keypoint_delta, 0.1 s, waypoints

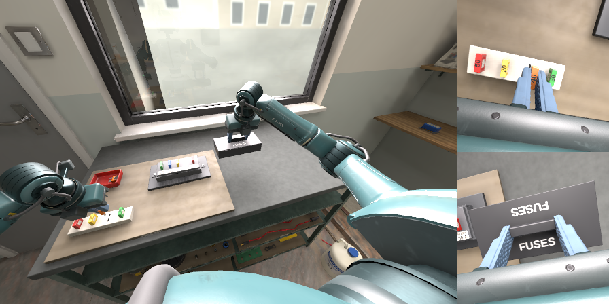R 37 339 513, -11 93 35, 96 0 29, 59. L -384 420 253, -9 94 32, 96 0 29, 8. Base. Camera 505, 0 62 78, 100 0 0

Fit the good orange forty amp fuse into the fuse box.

R500500500507500503489501496 L534468536493500498507500503 B500500500
